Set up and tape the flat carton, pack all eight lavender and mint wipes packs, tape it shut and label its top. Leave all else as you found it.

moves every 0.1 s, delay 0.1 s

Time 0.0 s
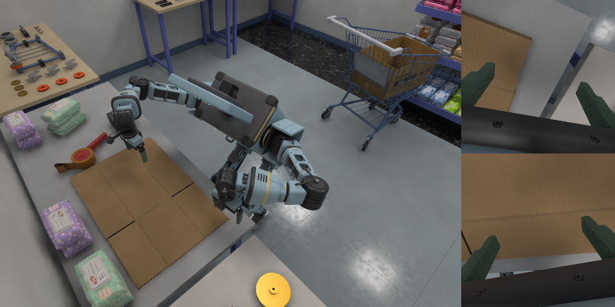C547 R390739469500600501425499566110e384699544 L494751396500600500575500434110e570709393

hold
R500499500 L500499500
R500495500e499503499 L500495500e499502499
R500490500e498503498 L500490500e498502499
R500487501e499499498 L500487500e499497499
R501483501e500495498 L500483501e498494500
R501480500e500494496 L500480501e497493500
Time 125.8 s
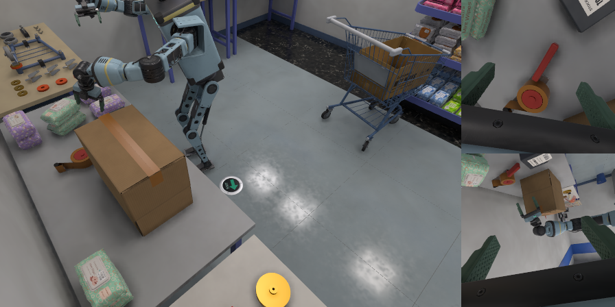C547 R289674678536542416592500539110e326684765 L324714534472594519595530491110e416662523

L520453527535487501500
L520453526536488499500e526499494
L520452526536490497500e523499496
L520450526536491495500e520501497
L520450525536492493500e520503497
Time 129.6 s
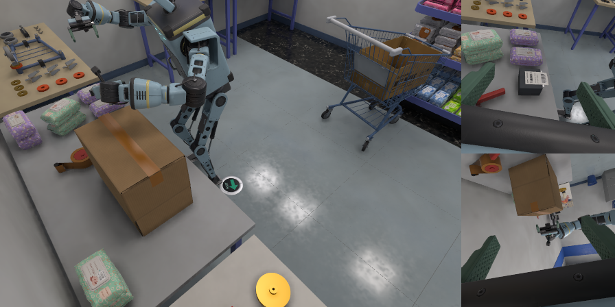C547 R304674619544542421587500549110e331684709 L368674503456542579588500548110e466663477

B504538513
B504539513
B504539512
B504540512
B504540513
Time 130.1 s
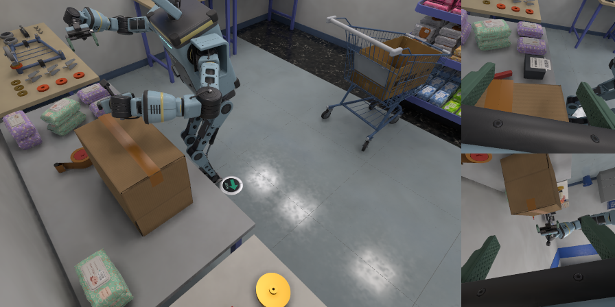C547 R312674595548542423585500552110e336684684 L381674482453542577585500552110e482663458

B504539513
B504539513
B504539512
B504539512
B504538512
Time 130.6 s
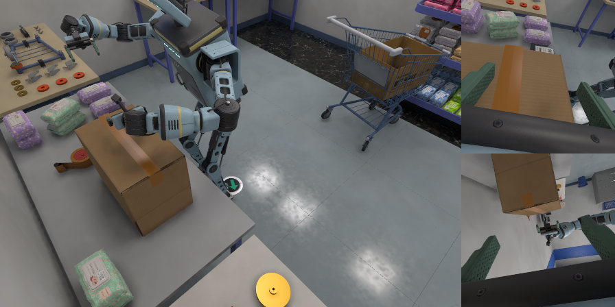C547 R322674569551542425583500556110e342684659 L397674459449542575583500556110e499663441

B504537512
B504536512
B504535511
B504534511
B504532510
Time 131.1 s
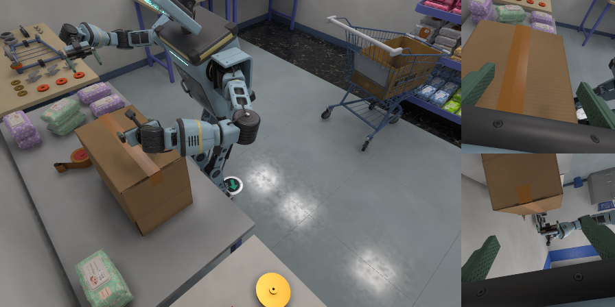C547 R333674545555542427580500560110e348684636 L412674439446542573580500560110e515663425

B503531510
B503529509
B503527509
B503526509
B503524508
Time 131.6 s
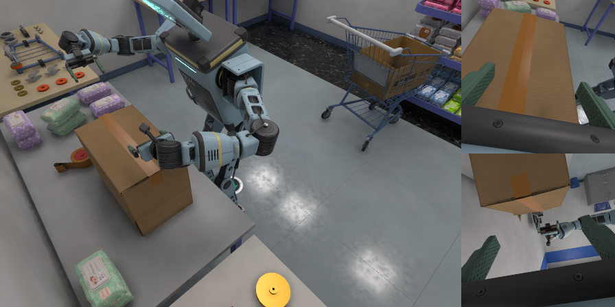C547 R343674524557542430577500563110e354684618 L427674421443542570578500563110e528663413

B502522507
B502520506
B502517505
B502515505
B501513504
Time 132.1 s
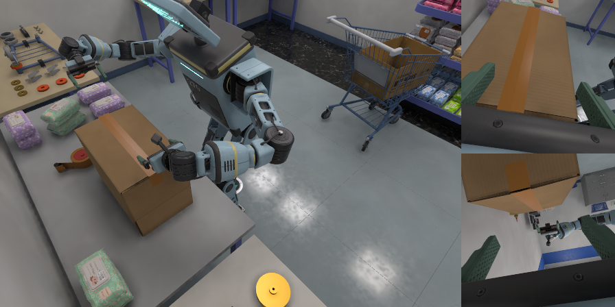C547 R349674513559542431576500565110e358684606 L435674412441542569576500565110e537663406

B501510503
B501507502
B501505502
B500503501
hold
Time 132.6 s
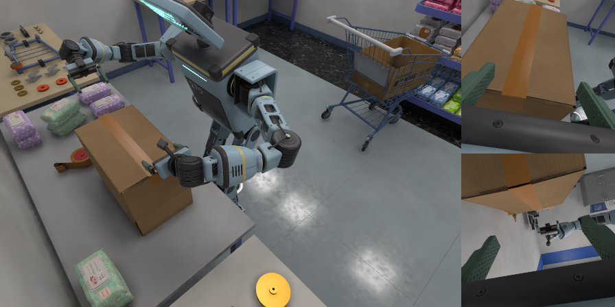C547 R351674508560542431575500566110e360684602 L439674408441542569576500566110e540663403

hold
hold
hold
hold
hold
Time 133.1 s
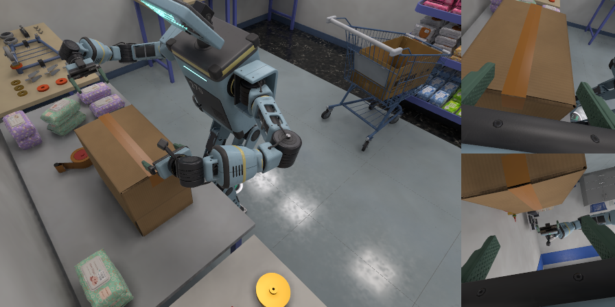C547 R352674508560542431576500566110e360684602 L439674408441542569576500565110e540663403

hold
hold
R497524490 L502523483
R495548480499500500500 L504546467501500501500
R497558478497500499500 L503557467501501504500
R499556482494501500500 L500555478500501507500
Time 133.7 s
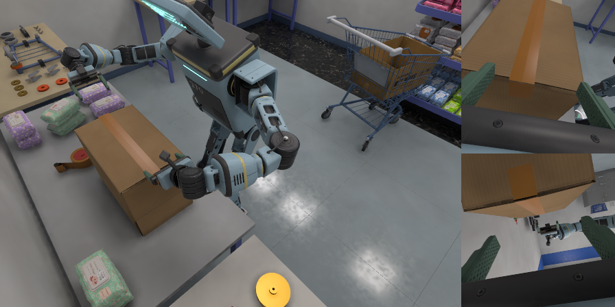C547 R350687503560541431575501566110e361691599 L440687399440541569576500565110e537669402

R502557488491500502500 L497556493499500509500e494535503
R505557492489500503500 L495556504499500511500e497545507
R506558493489500503500 L494559507499500511500e494549510
R507557492489499503500 L493557507499501511500e490548512
R508551490491499502500 L492551509500500509500e488540512
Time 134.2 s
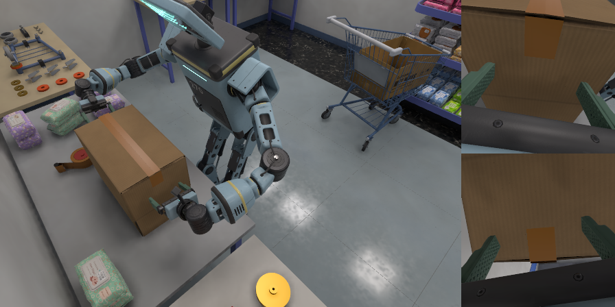C547 R353718497559529425575515564110e369708598 L438718398435530570575516564110e533692406

R510544489495500500500 L490544512501500506500e487534512
R510526488497500500500 L490526512e490522509
R511516489 L490516512
R510505489 L490505511500500500500
R509502490 L492502511
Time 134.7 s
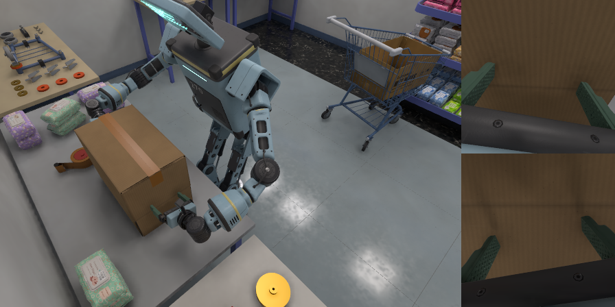C547 R358735491559524423574521564110e374716593 L432735403433524570574521564110e528703411

R505500494 L495500507
R502499498
hold
hold
R502489497498501501500 L497490503499500502500
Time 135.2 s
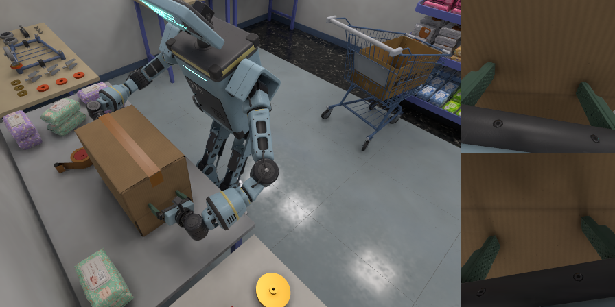C547 R359735489560524423574521564110e374716592 L431735405433524570574521564110e528703411

R503478496495500504500 L497479504496500505500
R503470496489500511500 L497470505490501513500
R504469496483500518500 L497469505485501520500
R504474497479499520500e504503508 L497474505483502524500
R505481496477498521500 L497481505482502525500
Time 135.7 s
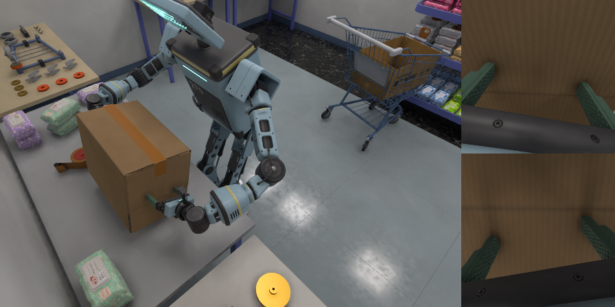C547 R359722489555520419564552556110e374715596 L431722405428520566565552555110e535701411

R504488496477497521500 L497488505482503526500e504507504
R505492496477497521500 L498492505482504525500
R505498497478496521500 L497498505482504525500
R505502497478495521500 L497503505482505525500
R505506496478494521500 L497506505482506525500
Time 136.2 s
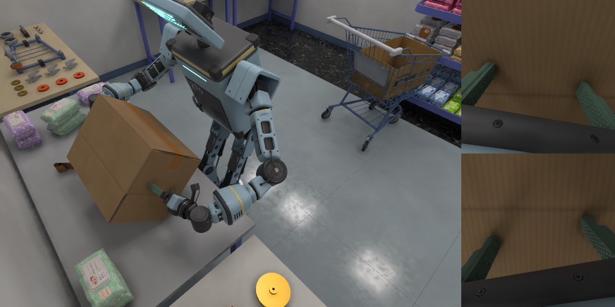C547 R360719489554507416531591528110e379722594 L431720406425507566532591527110e534707414

R504507496479493522500 L497506505482507524500
R504506496480493522500 L497505505481507523500
R505505497480493523500 L497504505481507523500
R505504497481492524500 L497504505480508523500e480503501
R504503497482492524500 L497502505479508522500
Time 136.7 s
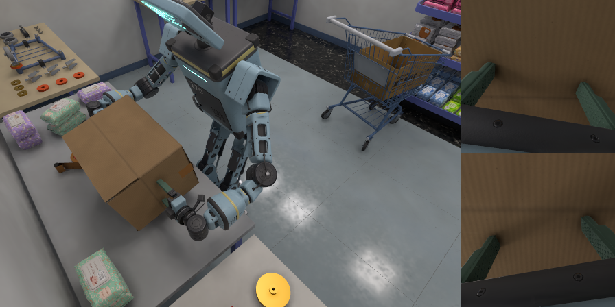C547 R360723489565500424484598486110e381725584 L431723406435501576485598486110e525713416

R503501496483493524500 L497500504479507521500
R504500497484494525500 L497499504479507521500
R504497498484494526500 L497497504478506521500
R504497497484494526500e494494495 L498496505477506520500
R503497497484495527500 L498496505477505519500
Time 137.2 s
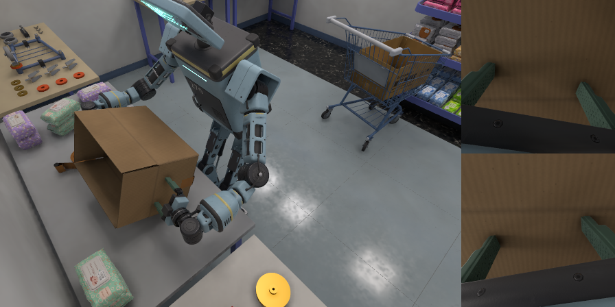C547 R360722489571507430450575457110e379723579 L432723406441508580450575456110e519712416

R504497497484496527500 L497495504476504520500
R504499497484497527500 L497499504476503520500e504498499
R504503497484498527500 L497503504477503520500e507500500
R503509497483499526500 L498509504477502520500e508505503
R503514496483500525500 L498514505477501521500e509509507
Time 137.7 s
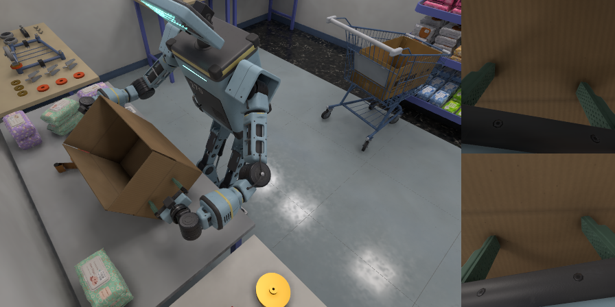C547 R360724490568520430427526437110e379723580 L432724406440520577427526437110e521712416

R504520496482500525500 L497519504478500522500
R504526497482501524500 L497526504479500521500
R504526497487501517500 L497526505485500515500
R503520496492500511500 L497520505491500509500
R503517496495500506500 L496516504495500505500
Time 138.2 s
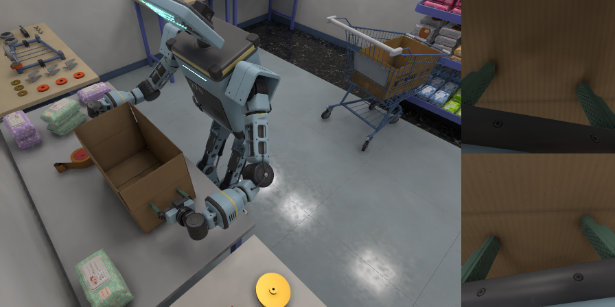C547 R360737489560524424426480436110e385728582 L432737406433524570426480436110e524718421

R504514497 L496514504498500503500
R504510497499501501500 L496508505
L496507504
hold
hold
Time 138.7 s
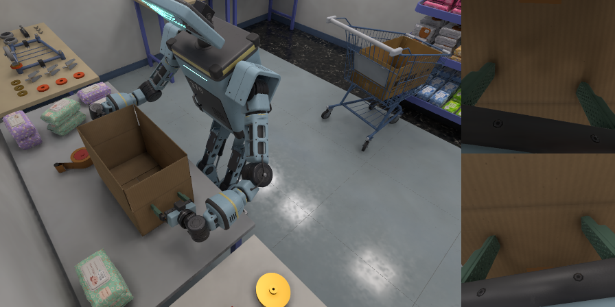C547 R360739490560523423426478436110e386729582 L432739406433523570426478436110e523719422

R499503500501501500500 L499503499
R496501505502501499500 L503501494501500498500
R489491512504502497500 L509490486503501495500
R486480517506501492500 L514480482507501492500
R489471514513501482500 L511471487515500484500
